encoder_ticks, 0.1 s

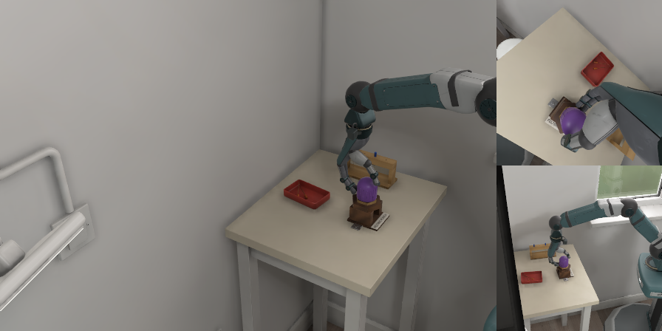R joints -6 35 77 68 -8, 589 70 102, -58 -15 -80, 77 20 -60, 61, tips 15 9 124, 21 85 125, 4 85 125. Torso joints 473. Camera -292 991 923, 72 -46 -51, -56 -82 -5
1975,2446,2919,2826,1955,61,15,9,124,21,85,125,4,85,125,473

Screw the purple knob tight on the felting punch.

1950,2443,2924,2824,1656,61,15,8,125,21,86,125,4,85,126,473
